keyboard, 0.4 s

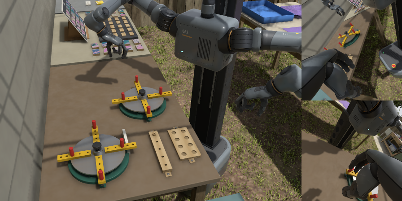R -184 677 1365, 0 100 0, 100 0 -8, 50, tips 17 14 124, 27 80 125, 6 80 125, -13 40 67. L 399 680 877, 0 100 0, 87 0 -49, 51, tips 17 -13 124, 27 -80 124, 6 -80 125, -13 -40 66. Base. Camera 871, 0 58 81, 100 0 0

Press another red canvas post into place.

esc
